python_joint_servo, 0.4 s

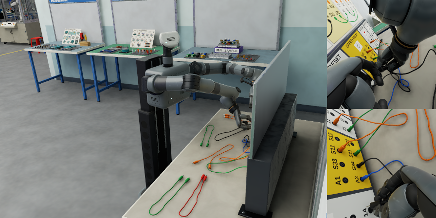R joints 102 21 -100 85 -128 73 57, 616 84 131, 92 32 -22, 4 -64 -77, 0, tips 16 36 123, 24 57 126, 6 45 123, -14 43 56. L joints 29 78 -22 117 106 -58 -23, 535 213 175, 2 -16 -99, -50 85 -15, 14, tips 17 -25 107, 26 -67 109, 6 -44 75, -13 -40 66. Torso joints 661. Base. Camera 1298 -1411 921, -63 68 -39, 75 66 -6
right.servo_j([1.772, 0.360, -1.741, 1.479, -2.231, 1.272, 0.996])
right.gripper.move(0.000)
right.move_thumb(0.016, 0.036, 0.123)
right.move_index(0.024, 0.057, 0.126)
right.move_middle(0.006, 0.045, 0.123)
right.move_ring(-0.014, 0.043, 0.056)
left.servo_j([0.514, 1.367, -0.384, 2.044, 1.842, -1.009, -0.399])
left.gripper.move(0.014)
left.move_thumb(0.017, -0.025, 0.107)
left.move_index(0.026, -0.067, 0.109)
left.move_middle(0.006, -0.044, 0.075)
left.move_ring(-0.013, -0.040, 0.066)
torso.move(0.661)
base.move(0.000, 0.000, 0.000)

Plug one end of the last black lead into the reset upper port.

right.servo_j([1.756, 0.261, -1.741, 1.271, -2.189, 1.261, 0.819])
right.move_thumb(0.021, 0.068, 0.109)
right.move_index(0.022, 0.035, 0.117)
right.move_middle(0.006, 0.033, 0.116)
right.move_ring(-0.013, 0.043, 0.056)
left.servo_j([0.269, 1.634, -0.168, 2.030, 1.989, -1.023, -0.487])
left.move_index(0.026, -0.067, 0.108)
left.move_ring(-0.013, -0.040, 0.067)
